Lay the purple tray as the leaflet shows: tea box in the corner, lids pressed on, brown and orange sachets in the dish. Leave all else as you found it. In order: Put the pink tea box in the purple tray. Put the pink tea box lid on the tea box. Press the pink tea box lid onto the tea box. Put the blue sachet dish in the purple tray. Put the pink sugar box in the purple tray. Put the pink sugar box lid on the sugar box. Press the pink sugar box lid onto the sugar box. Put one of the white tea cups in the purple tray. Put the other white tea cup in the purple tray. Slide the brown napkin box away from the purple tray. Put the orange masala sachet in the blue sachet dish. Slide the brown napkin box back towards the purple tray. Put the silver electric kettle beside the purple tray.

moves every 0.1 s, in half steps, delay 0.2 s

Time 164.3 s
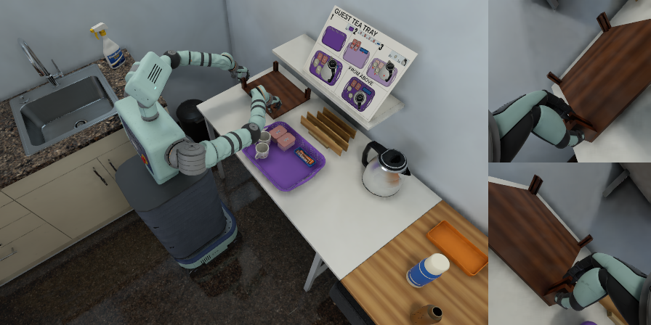C556 R515819548500600500583500555022t513521605i517555606m503555606e484763461 L473819609500600500417500445023t513479605i517444605m503444605e386751577

Rt502523492i500483493m500490496 Lt501486496i500508497m500504498
Rt503529488i499479491m500488495 Lt502475492i500514495m500507497
Ri499480492 Lt503470488i499518493m500509496
R496492495 L497492497
R496490493499500502500 L496488495499500502500i499519493m501510496
R488486489i498479491 L488486489497500505500
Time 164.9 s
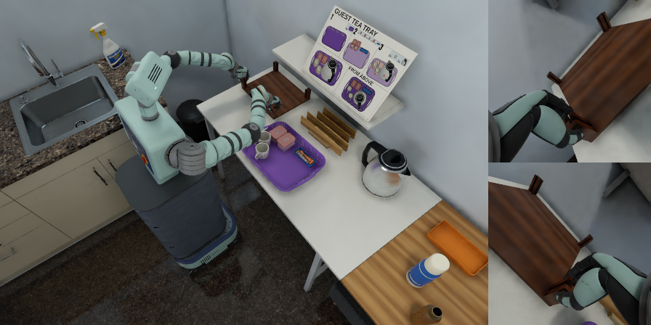C556 R514819548500600500583500555018t512523604i517553605m503554605e484763461 L473819609500600500417500445018t513477604i518446605m503446605e386751577

R478484482499500502500 L480484483
R462486472499500502500 L464486471499500502500
R447490462499500502500t504526489i495495499m502479492 L445490462
R436494455e519516465 L432494456
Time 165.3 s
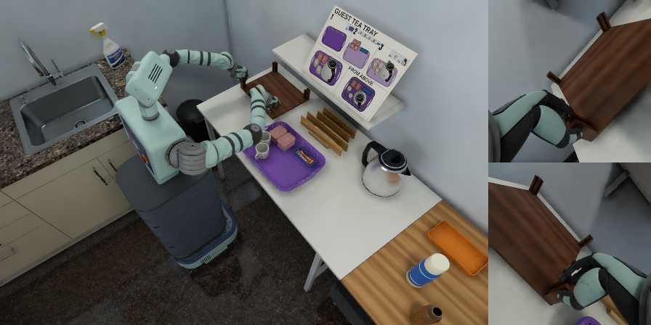C556 R512817546498600499583502555010t512526604i522541601m502557606e486763458 L471817608498600499417498445018t513476604i518446605m504446605e384749578

R431496452e517516466 L427494453
R431496450t506525489i497492496m502478490e511518467 L427494453
R432498447t508526488i498491496m501478490 L425496454
R432498447 L425496454
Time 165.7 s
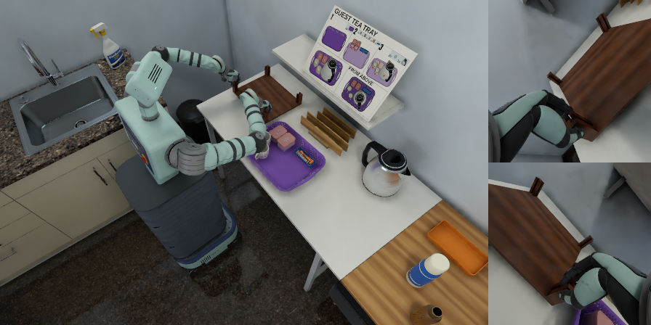C556 R499816538498600499583502556009t510528603i519542603m503557607e490767450 L458816599498600499417497445018t514476604i518446606m504446605e370745581

R432498447 L425496454e444480500
R432498447t508527488i499497499m503480492 L423496454
R432500449 L424496456
R432498449t508526488i499500500m502478490e493516490 L426496455
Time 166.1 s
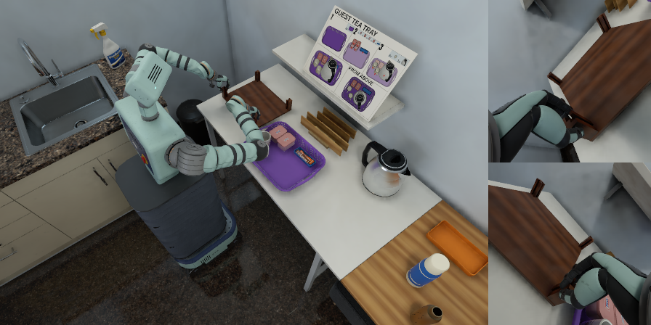C556 R483816528498600499583502556006t510528603i518537601m501557607e491772444 L443816588498600498417498445018t515476604i519446606m504445605e356741582

R431498450t504522489i499488493m501481492 L426496455
R438500454 L432496460
R447502457i500490495 L442498465t499473489i498520491m500511495
R460502466 L455500476
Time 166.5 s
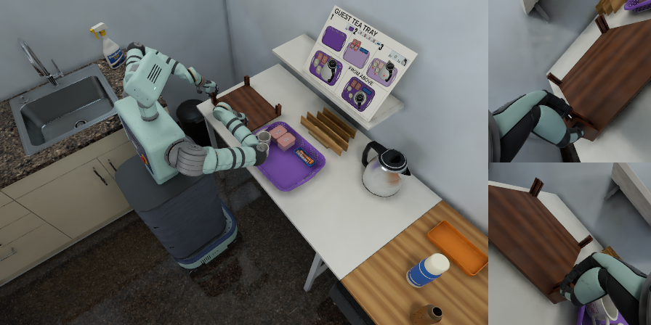C556 R467816517498600499583502556002t512533603i517538602m502556608e489777441 L427816578498600498417497445018t515476604i519446606m504446605e343738580

R474506476500502500500 L468504485502500499500
R483508484501500498500 L478504490503500497500i500515494
R488508489501500498500 L486504494503500497500
R493504490501502498500 L491502497
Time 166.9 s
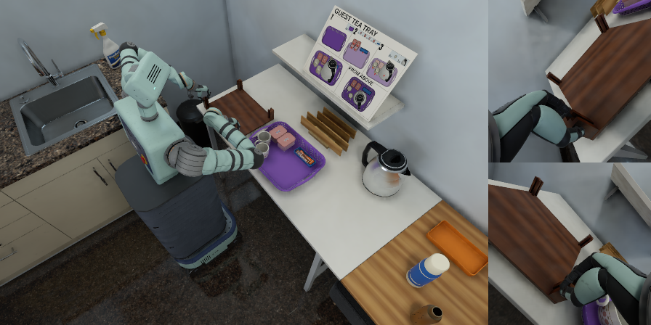C556 R458817511498600499583502555002t511532603i516537602m502556608e487781441 L418817572498600499416498445016t516476604i517449604m504445605e336736578

R496500493
hold
Lt497474489m499512495
hold
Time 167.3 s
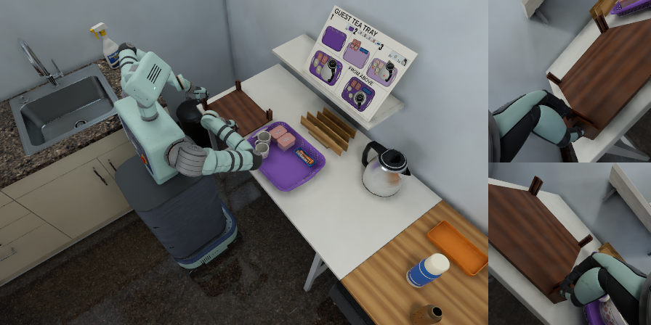C556 R456818510500600500584499555001t511532603i516537602m502556608e485783440 L416819571500600500416500445016t516476604i517449605m504445605e335736578

hold
R499496498
hold
Lt496474489
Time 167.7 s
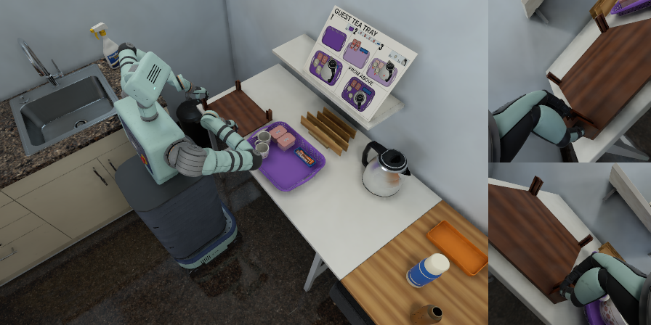C556 R456818510500600500584500555001t511532603i516536602m502556608e485783441 L416819571500600500416500445015t516476604i517449605m502447605e335736578

R501498498
R499496498t504523489i500492496m502480492
hold
Lt495474489
Ri500497497
Rt504520491i501498498m503486494
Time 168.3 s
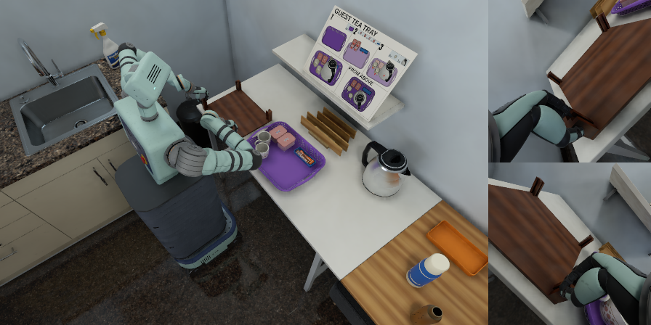C556 R456818510500600500583500555000t510532603i517534601m501555608e485783441 L416819571500600500417500445015t515476604i517449605m502447605e335736578

Rt501509496i501500499m502492497
Rt499498500i500502501m499500500
Rt498497500i500503501m499501500 L500496500500500500500
Rt499497500i500503501m499502500
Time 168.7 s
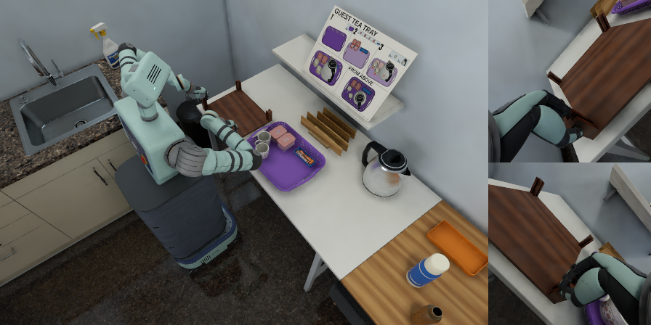C556 R456818510500600500583500555001t510531603i519535600m502556608e485783441 L416819571500600500417500445015t513475604i517449605m502447605e335736578

Rt500497500i500503501m499503500 L498496499
Rt500496500i499504501m499506500
Rt502490501i499517503m500510499
Rt502486501i499528503m500514498
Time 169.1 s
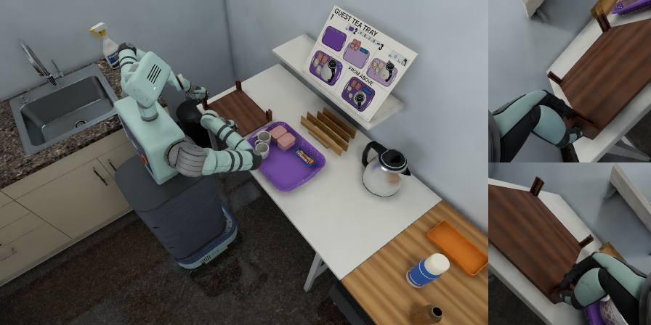C556 R456818510500600500583500555007t509528603i518538602m502555607e485783441 L416818571500600500417500445015t513475604i517449605m502446605e335736578

R501496498t503484501i499531501m501514497
Rt502490501i497530498m502515497
Ri497521497 Lt496475489i500516493
Ri497514498m503508499
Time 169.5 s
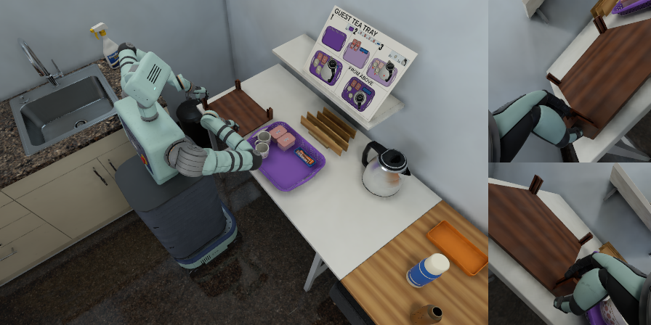C556 R456819510500600500583500555042t511513604i518566604m502568605e485783441 L416818571500600500417500445015t513475604i517448605m502446605e335736578

Rt501500500i497507499
Ri497503500m503501501 L499498498m501502500
Ri498497501m502501501 Lt504475489i498520492m501503499
Ri501489502m502500501
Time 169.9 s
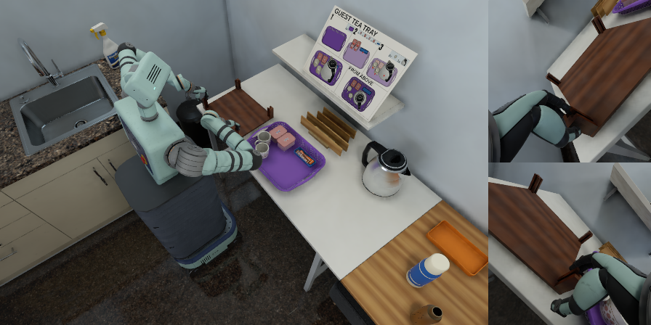C556 R456819510500600500584500555056t512510605i516583602m503575603e485783441 L415818572500600500417500444009t512472603i519447605m503454602e335736578

Ri502487503m502499501
Ri501486502m501499501
Ri501486501
Ri501487500m500502500
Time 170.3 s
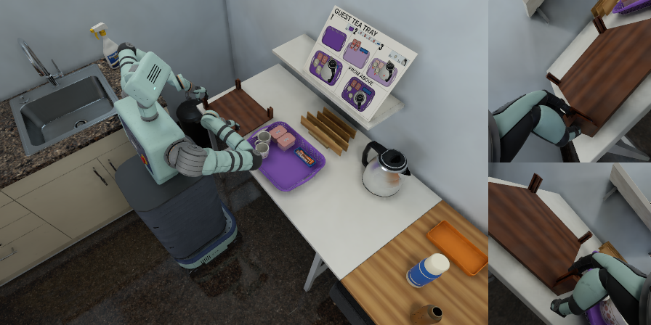C556 R456819510500600500584500555051t513510604i516577605m504571605e485783441 L415818572500600500417500444009t512472603i518447605m503454602e335736578

Ri501494500m500502500
Ri501487500m500514500
Ri501485499m501515501
Ri501485499m502515501
Ri499485498m505515500
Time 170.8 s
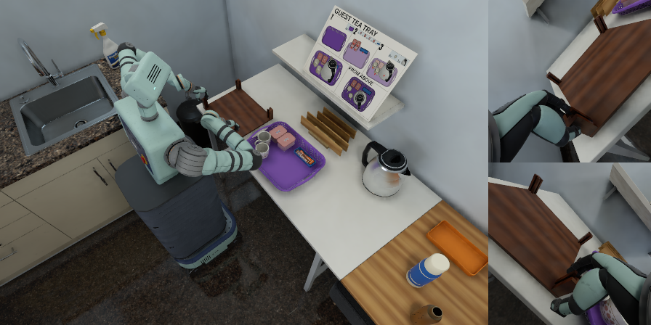C556 R456819510500600500584500554048t513510605i518573605m504568605e485783440 L415818572500600500417500445009t512471603i518447605m503454602e335736578

Ri499488498m506514499
Ri498491499m508513498
Ri497498500m508511497
Ri496507502m508508496
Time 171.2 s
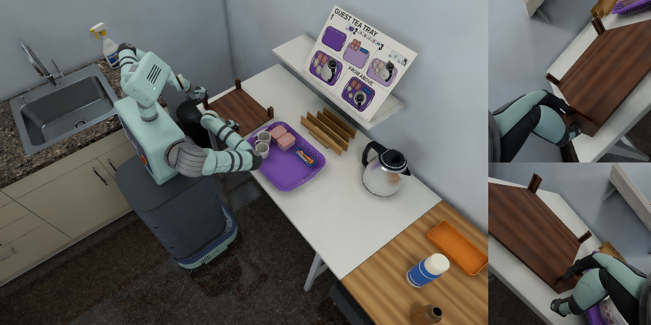C556 R456819510500600500584500554044t513510605i519555604m504578607e485783441 L416819572501600500417500445009t512471603i518446605m503454602e335736578

Ri495514502
Ri495515501m507503497
Ri496513500m507497498 Lt502476490
Ri497510499m506490500
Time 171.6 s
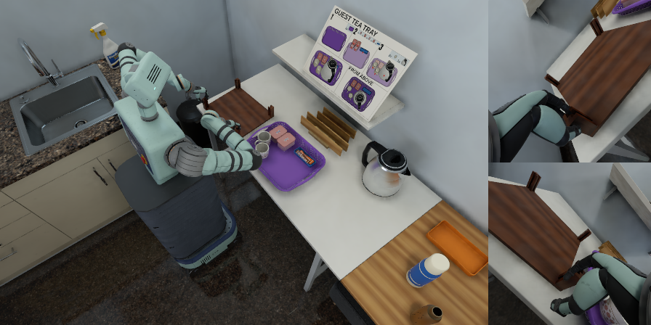C556 R456819510500600499584501554049t513510605i517559606m504585605e485783441 L416819572501600499417500445009t513471603i518446605m503454602e335736578

Ri497510499m505495501
Ri498514499m501486501
Ri498515499
Ri497515499 Lt501476489
Ri496515498
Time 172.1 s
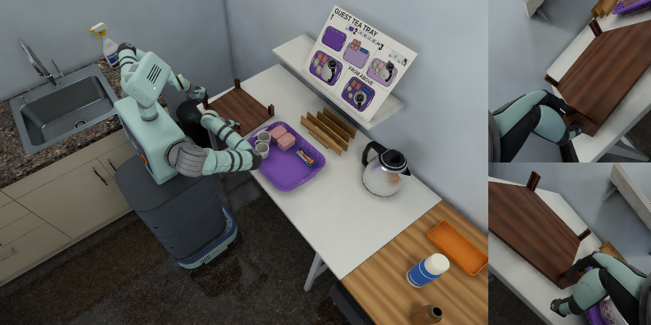C556 R456819510500600500584501554055t513510604i517567606m504587604e485783441 L416818572501600499417500444008t513471604i518446605m503454602e335736578

Ri495515498
Ri494515497
Ri494515497
Ri494515497
hold
Ri495515497
Ri496515497
Ri497515497 Lt500477489m501504499
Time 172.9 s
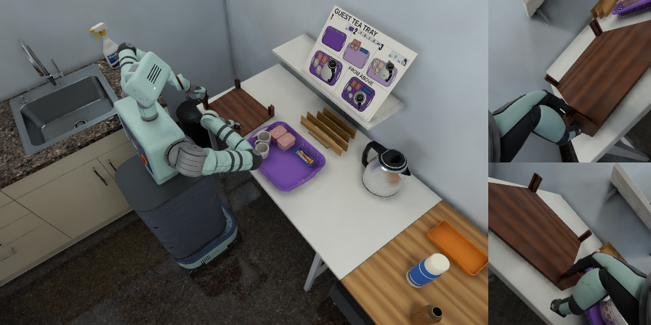C556 R456819510500600500583500555058t513510604i516573606m502587604e485783441 L416818571501600499417500445008t513471603i518446605m503454603e335736578

Ri497515497
R499496496i498515497 L494498500
R497498497502504499500i498515497 L487498500
R491496497502506499500i498515497 L487498500
R484496494500508500500i497515496
R479496494500510500500i496515496
R479496494502510499500i496515496
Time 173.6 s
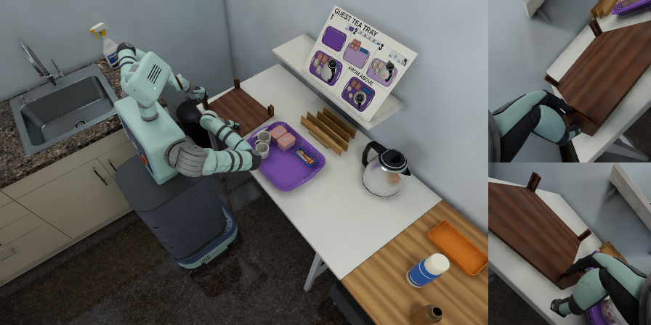C556 R455819510500600500584500554059t513510604i517575607m503587604e484784441 L415818571501600499417500445008t513470603i518445606m503453603e334736577

R479494494502510499500i495515496
R478494496500510500500i495515495
R480494498
R482494497502504499500
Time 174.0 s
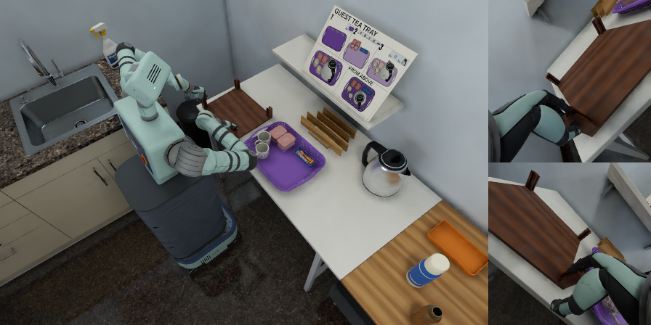C556 R450819509500600500588500548061t513510604i516578607m502589604e479788443 L414818572500600500417500444008t512471603i518446606m503453603e333735577

R489494497i498514496
Ri500506499
R493496498502500499500i501497501
R493496498i502488504
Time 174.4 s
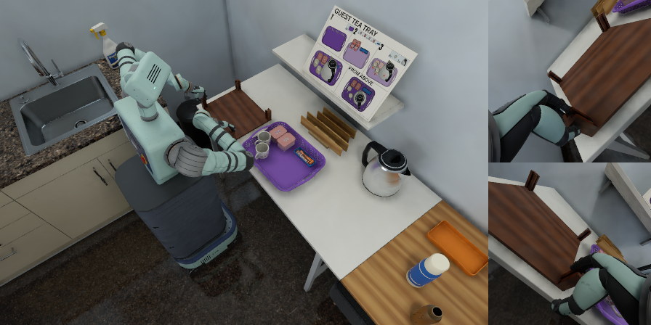C556 R448819509500600500590500545065t513510604i515589604m500586604e476790444 L414818572500600500417500444008t511471603i518446606m503453603e333735577

Ri501491503m505492500
Ri500499500
Ri501504499m503499500
Ri502509497m502504500
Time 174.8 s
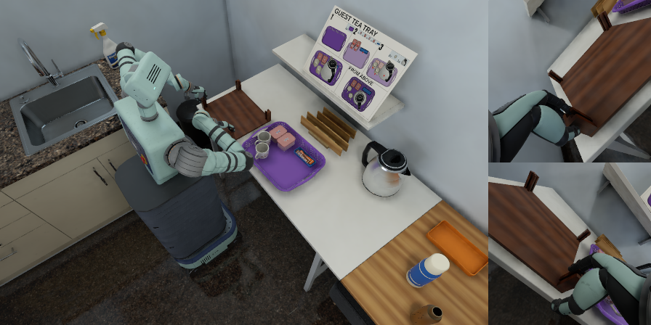C556 R448819509501600500590499544059t513510605i517581607m500582605e475790444 L414818572500600500417500445008t511471603i518446606m503453603e333735577

Ri502507498m502506500
Ri501507498m502506500
Ri500507497m504505499
Ri500507497m505502499
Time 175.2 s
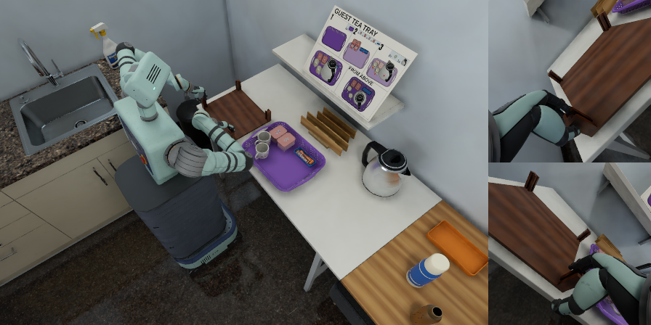C556 R447819509500600500590500544064t513510605i519587605m499586605e475791444 L414818572500600500417500445008t511471603i518446606m503453603e333735577

Ri501509496m506499500
Ri501511494m506496500
Ri501510495m506492501
Rm506490501
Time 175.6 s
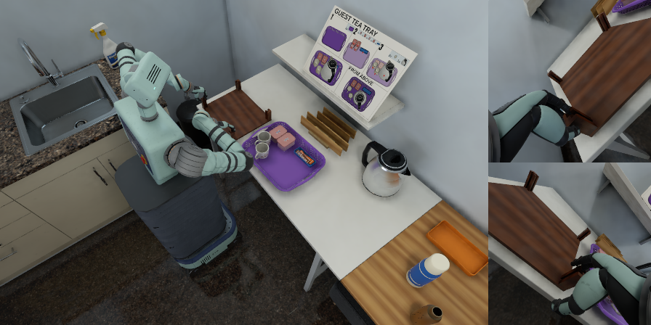C556 R447819509500600500590500544070t513510605i519597601m500588604e475791444 L414818572500600500417500445008t511471603i518446606m503453603e333735577

Ri500506496m506488501
Ri500504497m505488501
hold
Rm504490500
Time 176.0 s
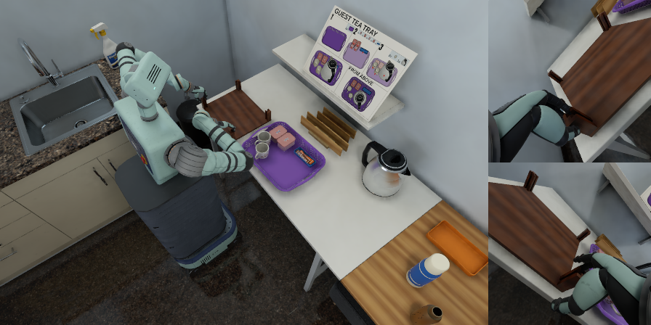C556 R448819509500600500590499543072t513510605i520605596m501584605e475791444 L414818572500600500417500444008t511470603i518446605m503453603e333735577

R495496497501492502500m504493500
R496496493501486502500m503495499
R498496492501478502500m503499499
R500496492500472500500m503501499
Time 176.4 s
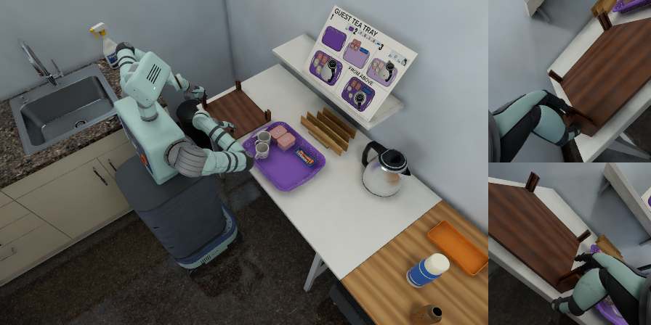C556 R448819509500600500589499546071t513510605i520607594m500581605e476790444 L414818573500600500417500445008t510470603i518446605m503453603e333735577

R499496490500470500500m504504499
R501496489501470502500m505507499
R503494491501470502500m506508500
R504494493500470500500m506509500
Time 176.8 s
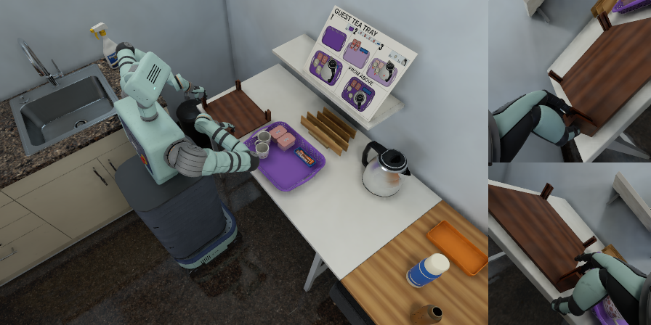C556 R448819507500600500579500561072t513510605i520607594m499583604e482786441 L414818572500600500417500445008t511470603i518446605m503453603e333735577

R504496493500470500500m507508500 Lt503478490m501506497
R505496494500470500500m508507500
R505496494500470500500m508503500
R504496493500470500500m508501500e530468481
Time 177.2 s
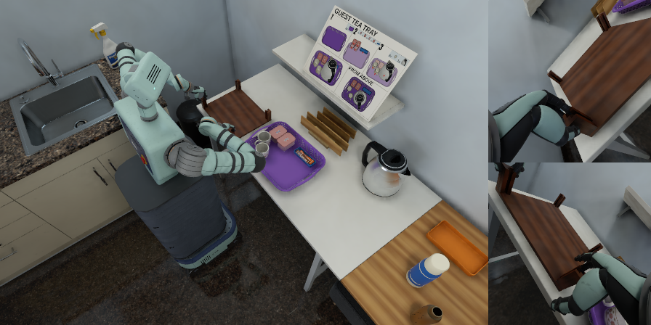C556 R450819505500600500566500576074t513510605i520607594m500587605e489781436 L414818572500600500417500444008t511471603i518446605m503453603e333735577

R502496493501468502500m507499499
R503496495501468502500m506497498
R505496494500468500500m505498498
R504496493500470500500m504499498
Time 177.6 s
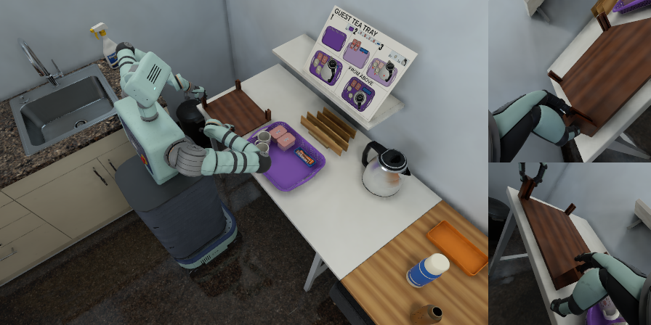C556 R452819503500600500549500587073t513510604i520607594m501584605e494775432 L414819573500600500417500444008t511471603i518446605m503453603e333735577

R502494493502472501500m502502500
R503494495502476501500m500505501
R501494498502484499500m499506501
Rm497504501
